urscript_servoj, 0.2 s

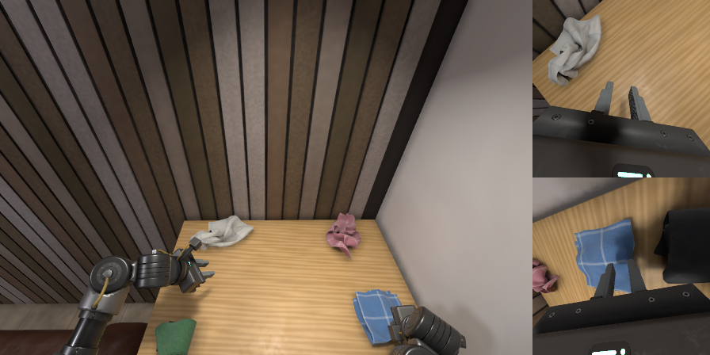R joints -11 9 -5 117 50 -87 45, 384 -364 874, 33 -14 -93, -94 -6 -32, 23. L joints 15 17 -6 103 -74 -51 33, 532 183 939, 49 -39 -78, -79 -57 -21, 28. Torso joints 902. Base. Head 0 38. Camera 136 1 1610, 79 0 -62, 0 -100 0
servoj([-0.1833, 0.1499, -0.0825, 2.0474, 0.8763, -1.5101, 0.7839]) # right
rq_move(201) # right
servoj([0.2639, 0.3011, -0.1129, 1.7898, -1.2966, -0.8988, 0.5691]) # left
rq_move(189) # left
set_torso([0.902])
set_base([0.000, 0.000, 0.0000])
set_head([-0.0003, 0.6643])

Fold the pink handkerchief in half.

servoj([-0.1467, 0.3061, -0.2105, 2.1080, 0.8393, -1.6120, 0.8723]) # right
servoj([0.2634, 0.3028, -0.1108, 1.7875, -1.2955, -0.8953, 0.5665]) # left
set_base([0.000, 0.000, 0.0001])
